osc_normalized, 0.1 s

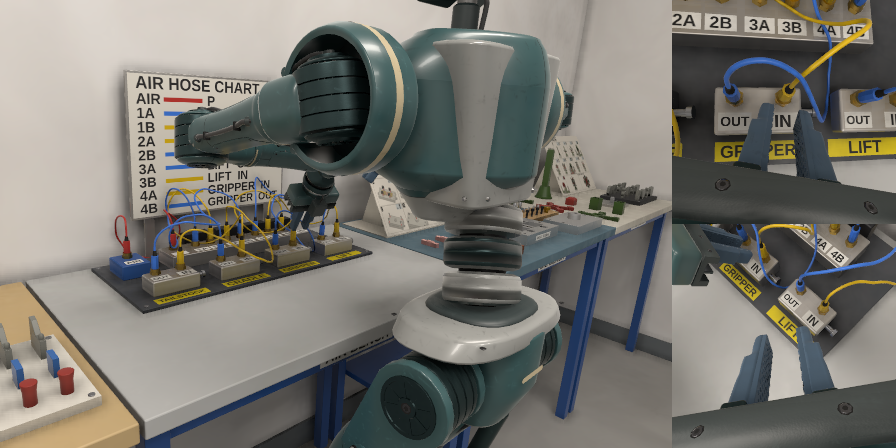R 423 -261 214, 32 46 -83, 82 -57 0, 23. L 476 -87 103, 56 -13 -82, -21 -98 2, 20. Base. Camera -397 653 408, 69 -68 -25, -69 -72 6

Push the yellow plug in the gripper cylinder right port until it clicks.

[-0.038, 0.003, -0.006, 0.000, 0.000, 0.000, 0.58, 0.007, -0.005, -0.009, 0.002, 0.001, 0.006, 0.64, 0.000, 0.000, 0.000]
